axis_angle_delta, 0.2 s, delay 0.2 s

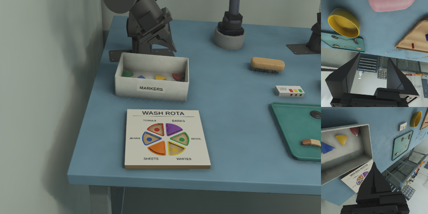R 256 -257 131, 26 56 -78, 7 80 60, 0. L 310 318 121, 62 -15 -77, 25 97 1, 75. Camera 897 -433 484, -76 18 -63, 19 98 7

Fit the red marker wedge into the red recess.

right position: -1.6 1.0 -1.3; rotation: -0.13 -0.32 0.94 28.4; gripper: 0.0
